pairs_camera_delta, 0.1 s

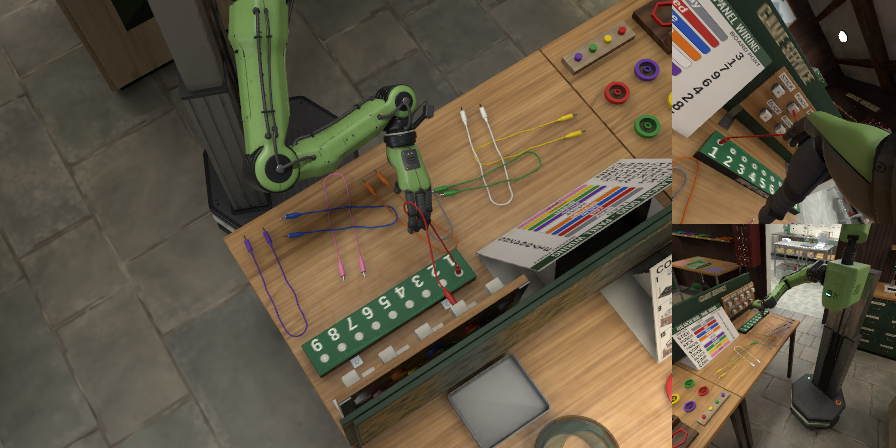R 152 -34 1605, -9 71 70, 38 67 -64, 96, tips 15 -12 123, 23 102 125, 5 100 127, -11 104 122. Base. Camera 2512, -6 -36 -93

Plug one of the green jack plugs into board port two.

position x=+0 y=-3 z=-1 rotation rx=+0.3 ry=-0.2 rz=-0.1 thumb thumb_x=+0 thumb_y=+1 thumb_z=+1 index index_x=-4 index_y=-9 index_z=+2 middle middle_x=+3 middle_y=+8 middle_z=-3 ring ring_x=-6 ring_y=+3 ring_z=-1 | base forward=+0 left=+0 turn_left=+0.0
